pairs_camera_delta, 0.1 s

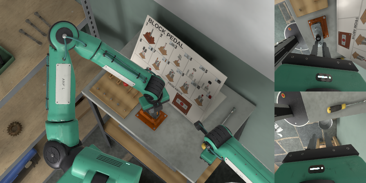R 276 237 1684, 5 40 91, 65 -71 27, 29. L 71 69 1849, 7 40 92, 91 -40 11, 16. Base. Camera 1857, -7 -40 -91

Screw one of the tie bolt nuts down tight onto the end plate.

R: position x=+0 y=+0 z=+0 | L: position x=+0 y=+0 z=+0 grip=-16 | base forward=+0 left=+0 turn_left=+0.0
